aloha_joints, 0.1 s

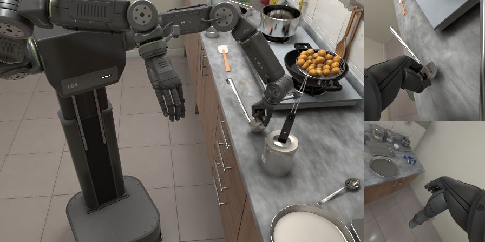R joints 139 -2 -117 73 -69 68 -112, 543 87 844, 0 0 -100, 100 0 0, 81, tips 13 -10 103, 18 89 104, 3 90 105, -11 90 102, -24 88 86. L joints -58 133 -5 71 -36 63 -30, 422 547 495, 27 -12 -95, 94 -16 29, 0, tips 14 -31 103, 18 -41 102, 5 -41 103, -8 -34 50, -18 -33 45. Torso joints 814. Camera 1101 -202 1323, -66 38 -65, 49 87 1
[-1.018, 2.328, -0.085, 1.246, -0.623, 1.096, -0.532, 0.00, 0.014, -0.031, 0.103, 0.018, -0.041, 0.102, 0.005, -0.041, 0.103, -0.008, -0.034, 0.050, -0.018, -0.033, 0.045, 2.427, -0.040, -2.045, 1.267, -1.203, 1.190, -1.956, 1.00, 0.013, -0.010, 0.103, 0.018, 0.089, 0.104, 0.003, 0.090, 0.105, -0.011, 0.090, 0.102, -0.024, 0.088, 0.086, 0.814]

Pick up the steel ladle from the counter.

[-1.019, 2.328, -0.085, 1.245, -0.623, 1.098, -0.532, 0.00, 0.019, -0.068, 0.079, 0.016, -0.029, 0.096, 0.003, -0.025, 0.091, -0.008, -0.034, 0.048, -0.018, -0.034, 0.044, 2.427, -0.040, -2.045, 1.268, -1.203, 1.190, -1.956, 1.00, 0.013, -0.010, 0.103, 0.018, 0.089, 0.104, 0.003, 0.090, 0.105, -0.011, 0.090, 0.102, -0.024, 0.088, 0.086, 0.814]
